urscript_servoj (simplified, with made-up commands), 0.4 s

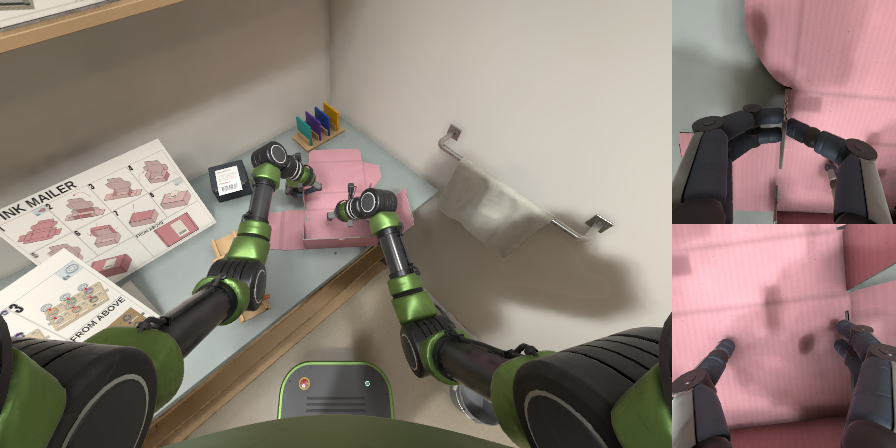R joints -14 12 91 33 -73 92, 613 -45 21, 42 -3 -91, 2 -100 4, 112, tips 0 -65 146, 12 64 146, -12 64 147. L joints -4 30 70 38 -83 93, 696 108 46, 23 1 -97, 5 -100 0, 0, tips 0 8 129, 12 -7 130, -12 -8 130. Torso joints 629. Base. Head 0 58. Camera 99 -1 800, 53 0 -85, 0 -100 0
right: servoj([-0.2503, 0.2032, 1.5799, 0.5784, -1.2760, 1.6139])
right: rq_move(28)
right: set_thumb([0.000, -0.065, 0.146])
right: set_index([0.012, 0.064, 0.146])
right: set_middle([-0.012, 0.064, 0.147])
left: servoj([-0.0783, 0.5204, 1.2145, 0.6696, -1.4401, 1.6305])
left: rq_move(255)
left: set_thumb([0.000, 0.008, 0.129])
left: set_index([0.012, -0.007, 0.130])
left: set_middle([-0.012, -0.008, 0.130])
set_torso([0.629])
set_base([0.000, 0.000, 0.0000])
set_head([-0.0010, 1.0115])

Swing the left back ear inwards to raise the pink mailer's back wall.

right: servoj([-0.2702, 0.2099, 1.5414, 0.5319, -1.2618, 1.6210])
right: rq_move(21)
right: set_thumb([0.000, -0.068, 0.144])
right: set_middle([-0.012, 0.064, 0.146])
left: servoj([-0.0936, 0.3553, 1.4682, 0.6505, -1.3850, 1.6029])
left: set_thumb([0.000, -0.001, 0.123])
left: set_index([0.012, -0.001, 0.127])
left: set_middle([-0.012, -0.001, 0.126])
set_torso([0.628])
set_base([0.000, 0.000, -0.0005])
